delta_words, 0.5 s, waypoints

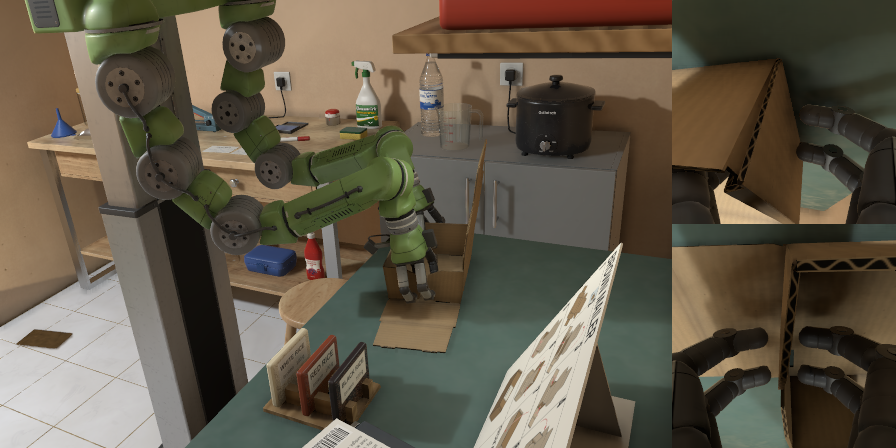R 120 649 1074, 23 97 -7, 29 0 96, 23, tips 18 -19 131, 18 19 131, -18 19 131, -18 -19 131. L 161 654 1282, 28 91 -31, 49 14 86, 22, tips 18 19 130, 18 -19 131, -18 -19 131, -18 19 131. Base. Camera 672, -4 41 91, 100 9 0

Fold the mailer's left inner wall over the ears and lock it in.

R right 0 close 16t500507500i500490500m500490500r500510500 L right 0 open 1t500500500i500500500m500500500r500500500 B500500500
